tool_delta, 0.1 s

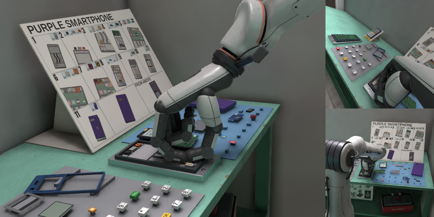R 26 323 670, -4 98 -19, -100 -3 5, 0, tips 24 57 152, 27 72 153, 10 63 92, -14 60 82, -31 58 74. Base. Camera 1098, -2 30 95, 100 5 0

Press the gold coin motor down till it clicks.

R500497508501500500500t504520491i504482491m500501498r500501499l500500499 B500500500
